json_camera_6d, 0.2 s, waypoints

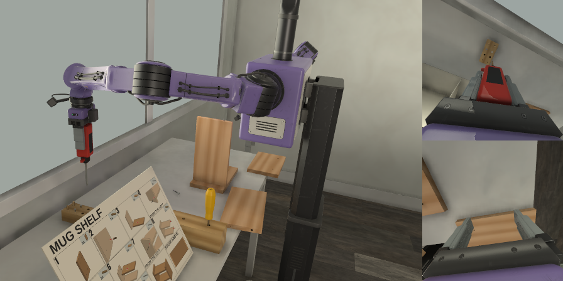R 198 28 1765, -7 94 34, 33 -30 90, 90. L -412 7 1125, -7 94 34, 8 -33 94, 46. Base. Camera 1458, 7 -94 -34
{"right": {"position": [0.198, 0.028, 1.765], "rotation": [-0.942, -0.175, 0.286, 0.327, -0.299, 0.897], "gripper": 0.090}, "left": {"position": [-0.412, 0.007, 1.125], "rotation": [-0.994, -0.093, 0.056, 0.084, -0.335, 0.939], "gripper": 0.046}, "base": [0.000, 0.000, 0.000]}

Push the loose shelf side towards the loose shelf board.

{"right": {"position": [0.198, 0.028, 1.765], "rotation": [-0.942, -0.175, 0.285, 0.327, -0.298, 0.897], "gripper": 0.090}, "left": {"position": [-0.436, 0.048, 1.136], "rotation": [-0.994, -0.100, 0.052, 0.083, -0.337, 0.938], "gripper": 0.036}, "base": [0.000, 0.000, 0.000]}
